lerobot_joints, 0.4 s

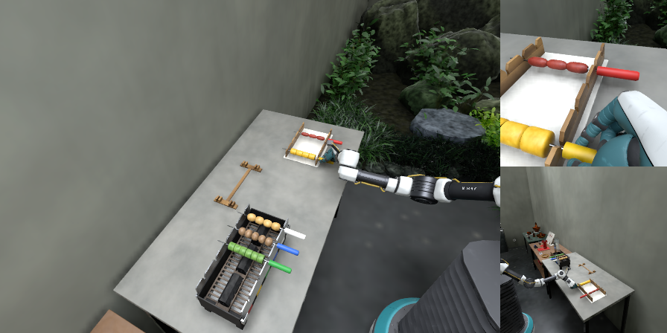R joints 34 36 55 -15 -63 117, 541 -681 37, 57 -24 -79, -37 -93 1, 4, tips 16 32 124, 16 59 126, 6 44 68, -10 40 61, -21 40 55. Torso joints 293. Base. Camera 750 401 1030, 11 -71 -69, -99 -9 -6
{"j1.pos": 34.2, "j2.pos": 35.6, "j3.pos": 55.5, "j4.pos": -14.9, "j5.pos": -62.6, "j6.pos": 117.0, "grip.pos": 5, "thumb_x.pos": 15.7, "thumb_y.pos": 32.1, "thumb_z.pos": 124.2, "index_x.pos": 15.6, "index_y.pos": 58.9, "index_z.pos": 125.8, "middle_x.pos": 6.2, "middle_y.pos": 44.0, "middle_z.pos": 68.4, "ring_x.pos": -10.0, "ring_y.pos": 40.1, "ring_z.pos": 60.7, "little_x.pos": -20.8, "little_y.pos": 40.1, "little_z.pos": 54.9, "t1.pos": 292.9, "forward.pos": 0.0, "left.pos": 0.0, "turn_left.pos": 0.0}

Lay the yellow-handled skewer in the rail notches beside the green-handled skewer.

{"j1.pos": 34.1, "j2.pos": 36.0, "j3.pos": 56.7, "j4.pos": -14.4, "j5.pos": -63.6, "j6.pos": 116.6, "grip.pos": 0, "thumb_x.pos": 16.8, "thumb_y.pos": 46.0, "thumb_z.pos": 120.0, "index_x.pos": 18.6, "index_y.pos": 42.0, "index_z.pos": 119.4, "middle_x.pos": 6.1, "middle_y.pos": 43.9, "middle_z.pos": 67.3, "ring_x.pos": -10.1, "ring_y.pos": 40.0, "ring_z.pos": 59.4, "little_x.pos": -19.9, "little_y.pos": 38.0, "little_z.pos": 55.7, "t1.pos": 293.0, "forward.pos": -0.1, "left.pos": 0.3, "turn_left.pos": 0.0}
